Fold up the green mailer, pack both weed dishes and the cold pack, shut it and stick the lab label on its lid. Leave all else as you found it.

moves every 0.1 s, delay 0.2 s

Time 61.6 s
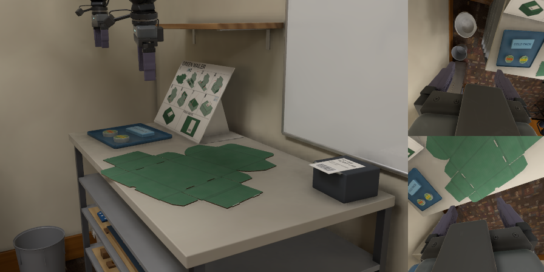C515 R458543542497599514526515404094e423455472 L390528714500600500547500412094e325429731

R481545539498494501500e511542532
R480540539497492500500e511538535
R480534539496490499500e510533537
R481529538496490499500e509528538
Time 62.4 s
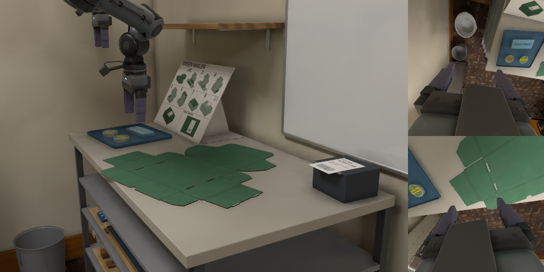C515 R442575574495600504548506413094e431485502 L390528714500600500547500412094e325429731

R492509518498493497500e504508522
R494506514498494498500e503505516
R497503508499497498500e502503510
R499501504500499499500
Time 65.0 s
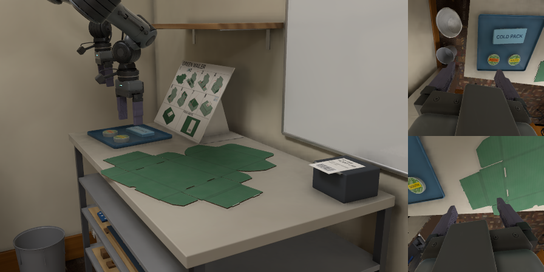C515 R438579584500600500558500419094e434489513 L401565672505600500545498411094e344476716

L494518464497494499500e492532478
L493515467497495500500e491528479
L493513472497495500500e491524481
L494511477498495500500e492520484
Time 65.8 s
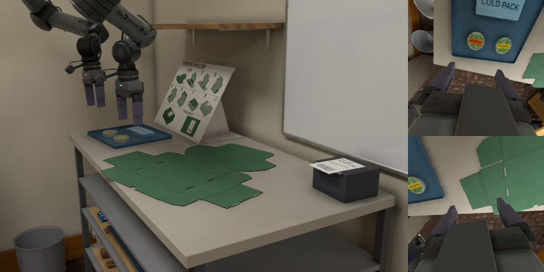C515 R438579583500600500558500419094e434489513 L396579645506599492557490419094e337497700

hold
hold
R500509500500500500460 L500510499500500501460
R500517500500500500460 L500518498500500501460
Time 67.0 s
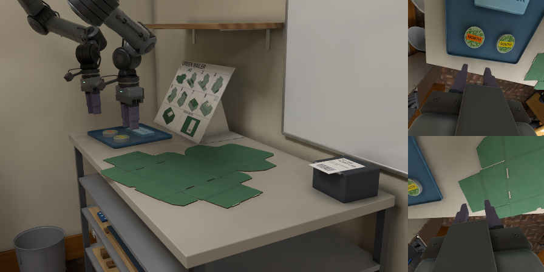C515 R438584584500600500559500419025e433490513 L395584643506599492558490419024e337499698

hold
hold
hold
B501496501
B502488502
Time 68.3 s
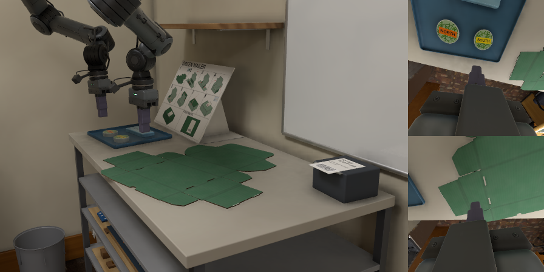C515 R455584566500600500561500421000e454490493 L410584624506599492561490421000e351499674

B511433513
B511432513
B511432513
B512433514
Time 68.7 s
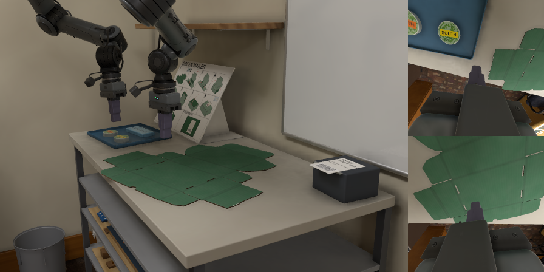C515 R471584550500600500564500423000e471490480 L424584606507599492564490424000e362499657

B511436513
B510439512
B510443511
B509448511
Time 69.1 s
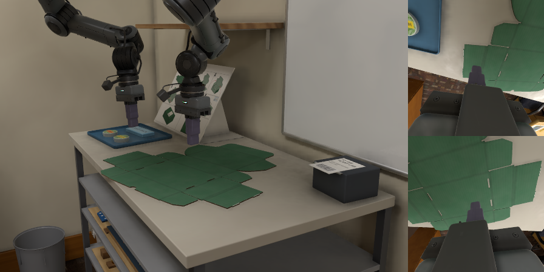C515 R491584532500600500567500426000e493490462 L442584586507599492567490426000e377499634

B508454509
B506461508
B505469506
B503477505
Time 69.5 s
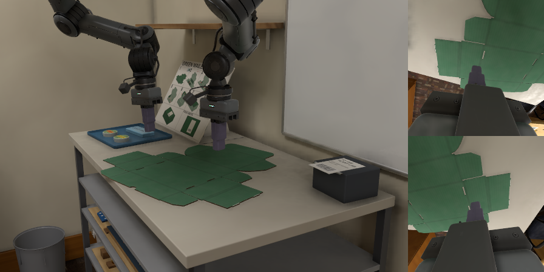C515 R508584518500600500570500428000e512490448 L456584571507599492569490428000e390499617

B502485503
hold
hold
hold
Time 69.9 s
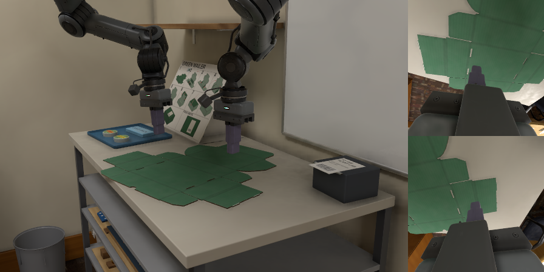C515 R515584512500600500571500429000e521490442 L463584564507599493570490430000e396499609

hold
hold
hold
hold
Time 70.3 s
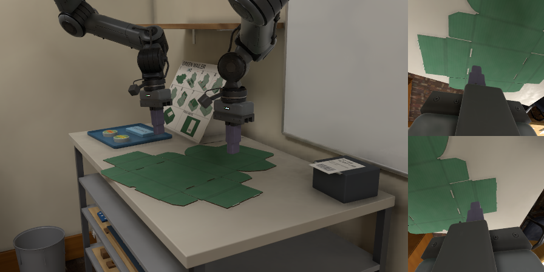C515 R515584512500600500571500429000e520490442 L463584564507599493570490430000e396499609

R508515506 L509515507
R515530513 L517530513
R518535517 L520534516
R518535516 L520534516
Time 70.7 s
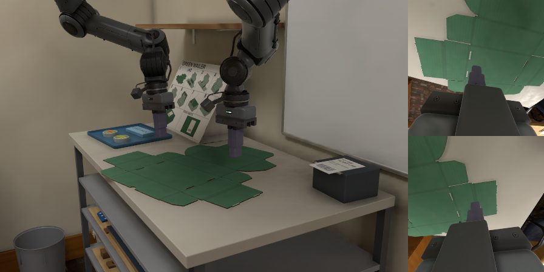C515 R518591515500600500571500429000e520492446 L467591566507599493570490430000e399500607

R518536515500501500500 L520534516
R516533514 L519532515
R510522509 L511522509
R504511503 L503512502
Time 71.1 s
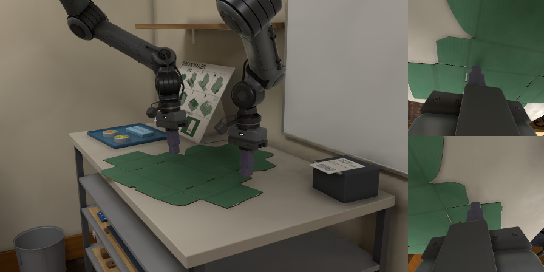C515 R526606521499600500570500429000e516497458 L475606573507599492570490430000e407502602

R500507500 L500508499
R499506500 L499508499
L499509499
hold
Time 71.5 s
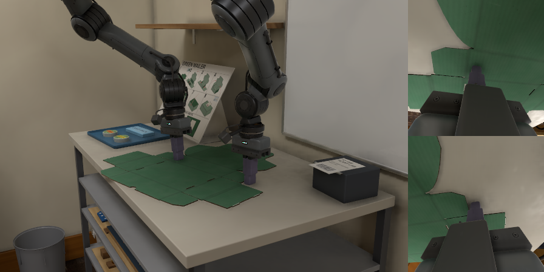C515 R527609522500600500570500429000e515497461 L476608574507599493570490430000e408502600

hold
R498503500 L499509498
R497502501 L498509498
R495501502
R493501504
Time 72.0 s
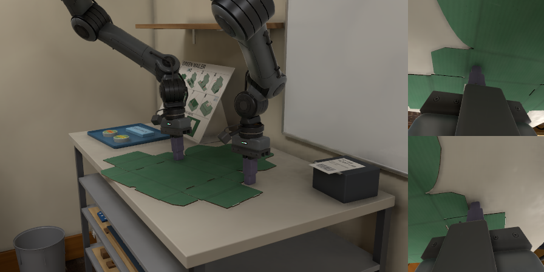C515 R527609522500600500570500429000e515498460 L476608574507599493570490430000e408502600

R492501506
R492500506
R493494505
R495488503
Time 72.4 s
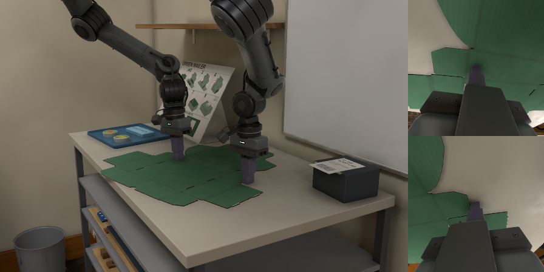C515 R526609524500600500570500429000e515498461 L476608574507599493570490430000e408502600

R493484505503499503500e507494494
R492484506505499505500
R491484507506499507500
R490485508507500507500
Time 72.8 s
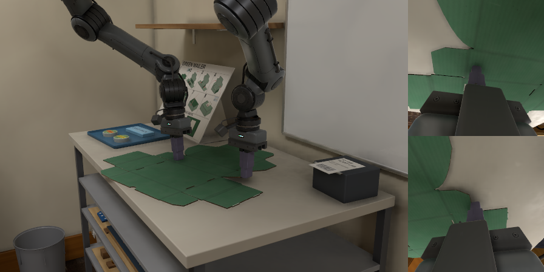C515 R525603525498600502570503429000e517496459 L476608574507600493570490429000e408502600

R488487510507500507500
R487489510507500507500
R486490511507500507500
R486492512506500506500
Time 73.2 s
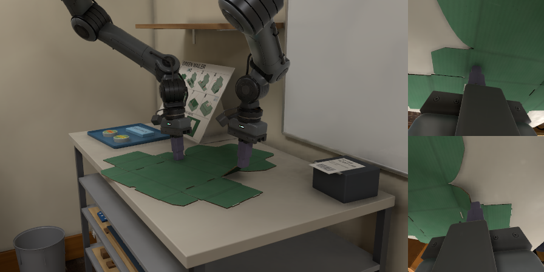C515 R522598527490599510570514430000e518495455 L476608574507600493570490429000e408502600

R486497513502500502500
R482503517498500498500 L498509498
R478507520498500499500
R480508519500500501500
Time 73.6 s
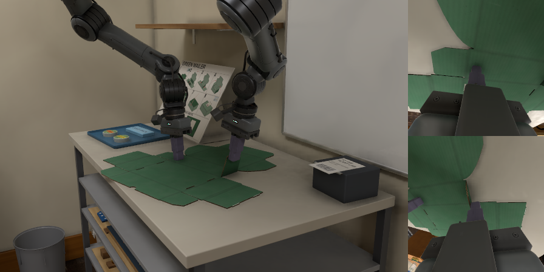C515 R516595533485598516569522431000e517495455 L476608574507599493570490429000e408502600

R482513516502500502500
R484518515502500502500
R486522511
R490523508501500501500
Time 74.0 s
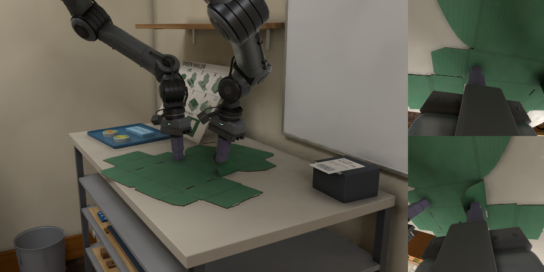C515 R507600542484597516568523431000e513499463 L476608574507599493570490429000e408502600

R495516504
R497505502
R489496510499500498500
R479489520498500497500e496500516
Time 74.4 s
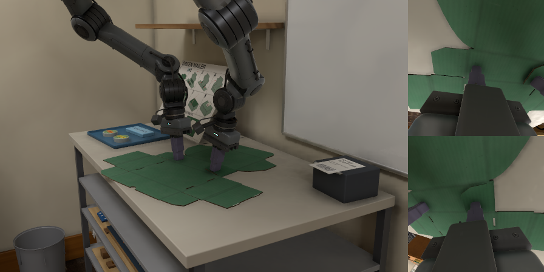C515 R504607545483597517568524431000e509502469 L476608574507599493570490429000e408502600

R472492527
R479500521
R487509510
R496512502 L497507499
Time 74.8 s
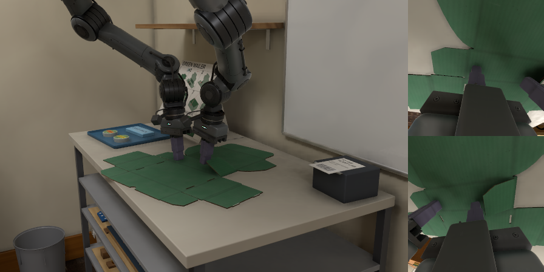C515 R495604555485598515569521430000e505502477 L476608574507599493570490429000e408502600

R501513498 L491494504501500500500e493496510
R502512498 L483481512502500501500
R501510499 L473483525502500503500
L467495533503500504500
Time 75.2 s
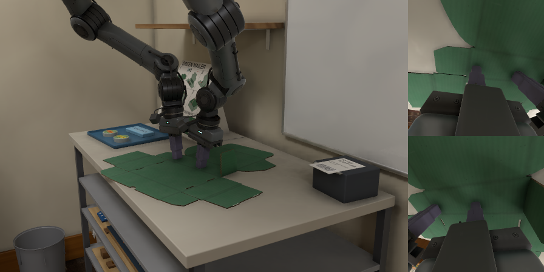C515 R494608555485598515569521430000e503503479 L474606575507600494570491429000e407501602

L463503536504500504500
L465503534504500504500e479491516
L478502521
L493500507
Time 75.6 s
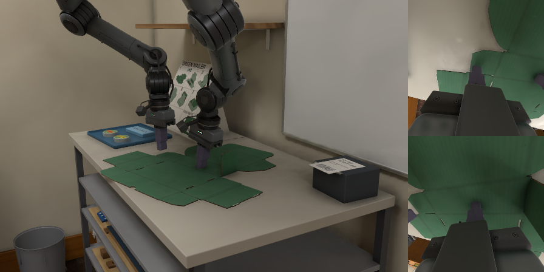C515 R494608555485598515569521430000e503503479 L458604591501600499570499429000e395497612

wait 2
L500500501
hold
L500500501
hold
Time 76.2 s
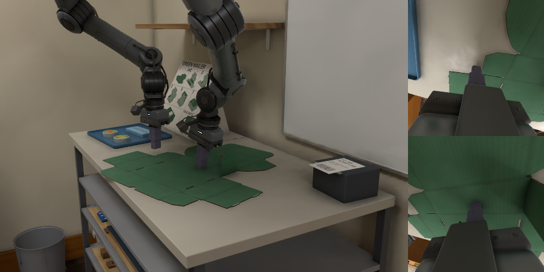C515 R494608555485598515569521430000e503503479 L457604593500600500570500429000e394496613

hold
L500506502
L500512502
L500512500
L500509499
L501505498
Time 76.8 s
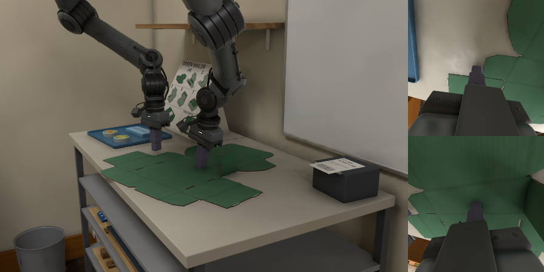C515 R494608555485598515569521430000e503503479 L457607593500600500571500429000e395497611

L503502497
L505500495
L506499494
L503494497
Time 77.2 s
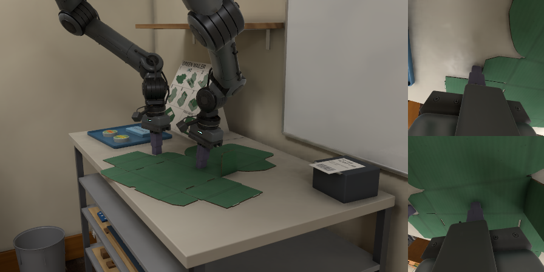C515 R494608555485598515569521430000e503503479 L458609592500600500570500429000e397498610

L504487496
L505484495497500497500
L506483494495500495500
L508484492494500494500
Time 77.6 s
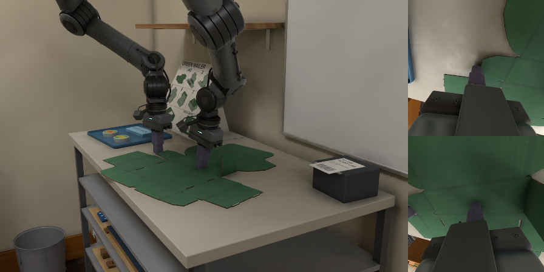C515 R494608555485598515569521430000e503503479 L458607592499600501570501429000e397498610

L509485491493500493500
L510487490493500493500
L511488489493500493500e493495506
L512489488493500493500
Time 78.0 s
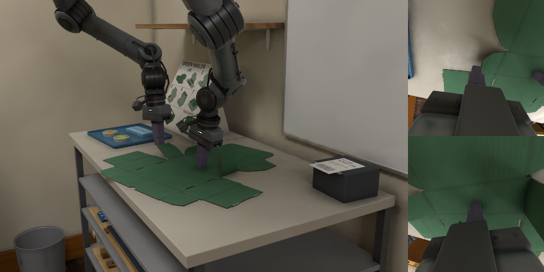C515 R494608555485598515569521430000e503503479 L460600590507600493570490429000e391495614

L513492487494500494500
L517498483498500498500
L520503480502500501500
L522506480
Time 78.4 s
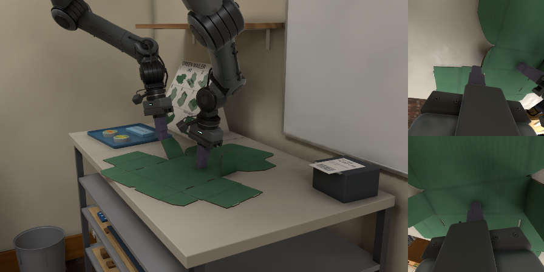C515 R494608555485598515569521430000e503503479 L464595585515598484569478431000e389494616

L519509481499500500500
L518513482498500498500
L516517484498500497500
L512522488
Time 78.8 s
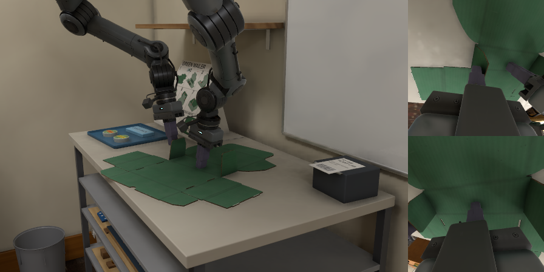C515 R494608555485598515569521430000e503503479 L473597577515598485569479431000e398498610

L508524492
L505516496
R501506497499500499500 L501503499500500500500
R499500501500500500500 L499503501500500500510
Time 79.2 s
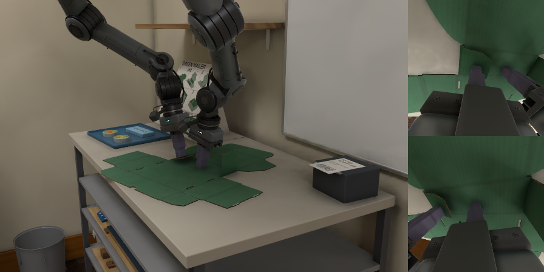C515 R494608555485598515569521430000e503503479 L479607571517597483568476431000e404502603

L500502500500500500505
hold
hold
hold
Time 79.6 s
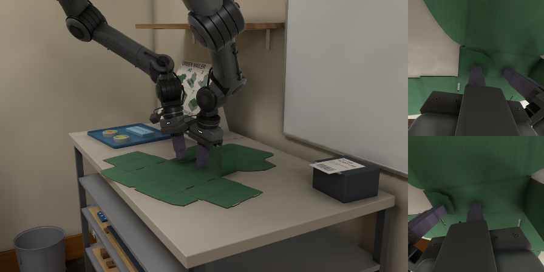C515 R494608556485598515569521430000e503503479 L480606570517597483568475431009e404502602

hold
R501489484498500498500 L492486498502500502500
R503478466496500495500 L483474495504500504500
R503482453495500495500 L476481485504500505500
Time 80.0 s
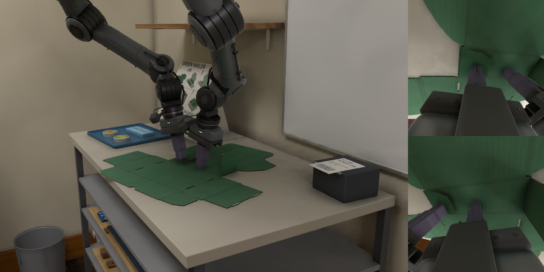C515 R494608556485598515569521430000e503503479 L479607571517597483568476431000e404502603

R500492448496499496500 L472494475504500505500
R499498445497499497500 L468501470503500504500e487506495
R499502444497500497500e508494456 L469504470502500502500e485505496
R499504447497500497500e506492459 L469506473501500501500e484506495
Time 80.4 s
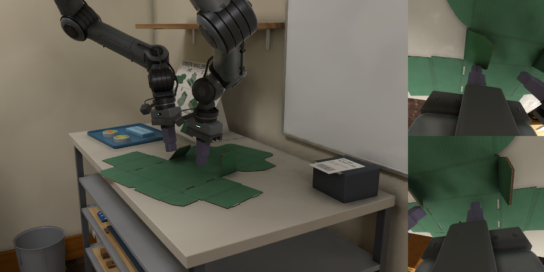C515 R494601538492599509570512430000e508503462 L469599565511599489570485430000e398502604

R498505447497500498500e504491460 L469506473501500501500e483506494
R497506446497500498500e502490460 L469507473501500501500e484505494
R498506446498500497500e502488461 L469507473501500501500e485505494
R499506447498500497500 L469507474501500501500e485505494
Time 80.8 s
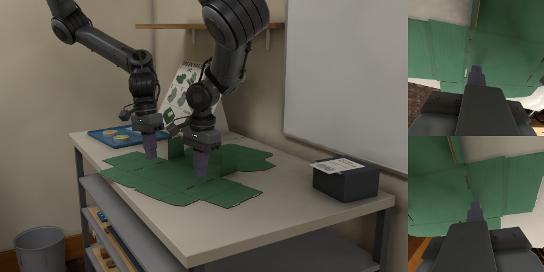C515 R493602511496600504570506429000e511499438 L454601552508599492570488429000e389505602

R499505451498500498500 L471506476e487504494
R499503470498500499500 L482504485500500501500
hold
hold
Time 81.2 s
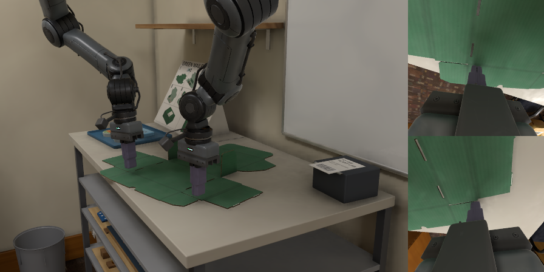C515 R492604491500600501571501429000e511494426 L442604542507599493570490429000e384507600

L501500501
hold
hold
R500500500 L500500500
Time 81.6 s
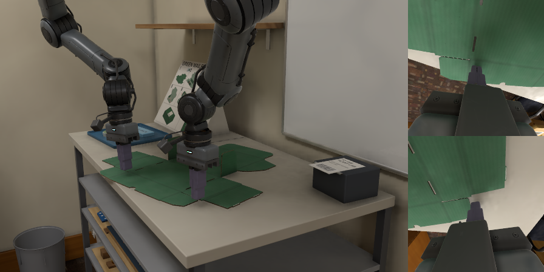C515 R492605489500600500571500429000e511493425 L441604541507600493570490429000e384507599

L500501499
hold
hold
hold
R500506499 L501506498
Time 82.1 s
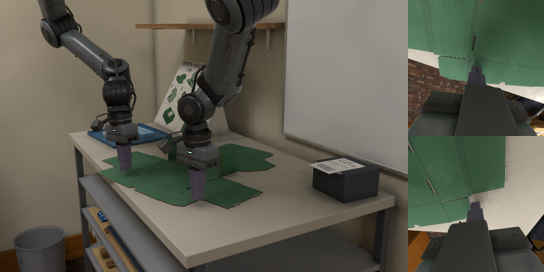C515 R492605488500600500571500429000e511493425 L441604540507600493570490429000e384507599

R500512498 L501513497
R499512499 L500515497
R499509501 L500513499
R498505503 L500510500
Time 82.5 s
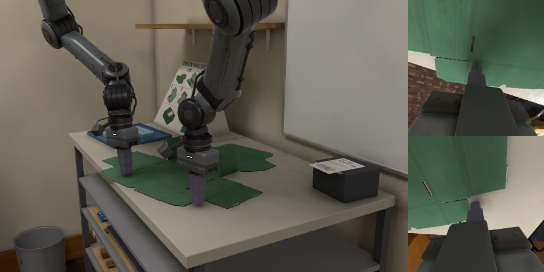C515 R492608488500600500571500429000e510495426 L441608539506600493570490429000e385508597

R497502503
R495503505
R493501506
R492496507
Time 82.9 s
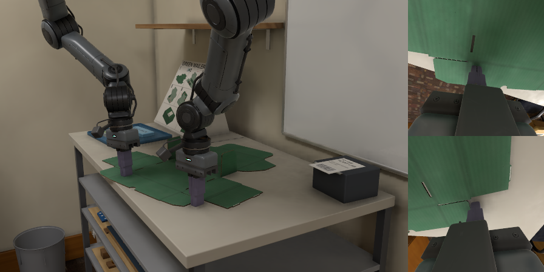C515 R492609489501600499571499429000e509495427 L441608539506600493570491429000e385508597

R495489504501500501500
R494484506503499503500 L500510500
R492483507505499506500
R491483508507500507500
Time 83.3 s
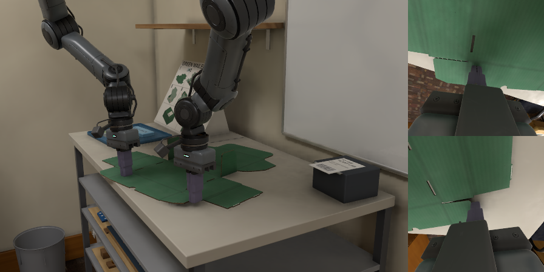C515 R491606490501600500570499429000e509496427 L441608539506600493570491429000e385508597

R490485510507500507500
R488486511507500507500
R487487512508500507500
R486490513508500507500
